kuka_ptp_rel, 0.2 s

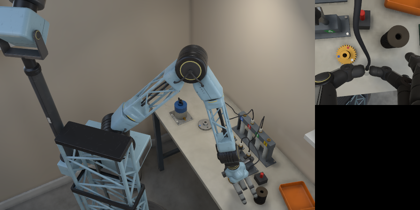R joints 66 39 -17 125 89 17 -23, 195 -575 96, 17 -24 -96, -78 -63 2, 7, tips 0 -17 157, 30 95 176, 0 13 159, -30 98 175. Torso joints 634. Base. Camera -743 -604 1523, 65 31 -70, 36 -93 -7

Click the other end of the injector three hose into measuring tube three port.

PTP_REL {A1 -3.99, A2 -5.79, A3 -0.40, A4 2.03, A5 -1.65, A6 -3.29, A7 5.85}
GRIP(0.0)
SET_index({index_x 0.0, index_y -1.2, index_z 0.9})
SET_ring({ring_x 0.0, ring_y -3.5, ring_z 1.0})
